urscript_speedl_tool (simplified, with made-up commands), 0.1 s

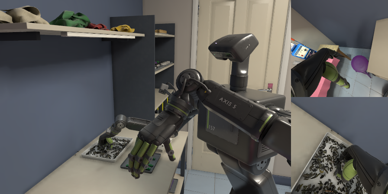R -249 639 1243, -1 100 0, -90 -1 43, 4, tips 18 34 106, 18 61 108, 7 44 74, -10 40 66, -21 39 59. L 17 300 512, 0 100 0, 88 0 48, 96, tips 15 12 123, 21 -106 124, 4 -106 125, -13 -107 122, -28 -104 102. Base. Camera 662, 0 24 97, 100 1 0

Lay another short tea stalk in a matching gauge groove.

right: speedl(in_tool([0.046, 0.006, 0.050, -0.04, 0.02, -0.09]), a=5)
right: rq_move(244)
right: set_thumb([0.000, 0.000, 0.000])
right: set_index([0.000, 0.000, 0.000])
right: set_middle([0.000, 0.000, 0.000])
right: set_ring([0.000, 0.000, 0.000])
right: set_little([0.000, 0.000, 0.000])
left: speedl(in_tool([0.000, 0.000, 0.000, 0.00, 0.00, 0.00]), a=5)
left: rq_move(0)
left: set_thumb([0.000, 0.000, 0.000])
left: set_index([0.000, 0.000, 0.000])
left: set_middle([0.000, 0.000, 0.000])
left: set_ring([0.000, 0.000, 0.000])
left: set_little([0.000, 0.000, 0.000])
set_base([0.000, 0.000, 0.00])
